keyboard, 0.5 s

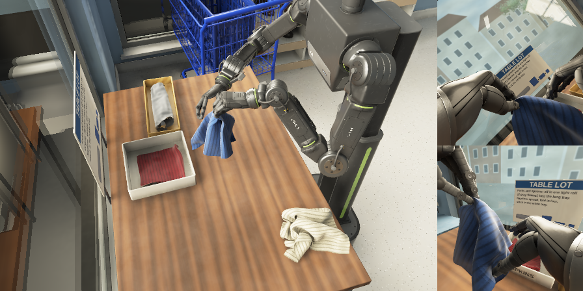R -49 871 942, 3 71 -70, -91 -26 -31, 78, tips 13 -6 105, 18 85 106, 3 84 105, -10 85 102, -23 84 88. L -29 780 865, -58 81 4, 81 58 -1, 0, tips 13 -29 105, 17 -41 105, 4 -40 105, -11 -38 102, -24 -51 91. Base. Camera 1906, -2 74 68, 100 3 0

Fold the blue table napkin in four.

R> d3 r1 s1 i1 e3 l9 x1
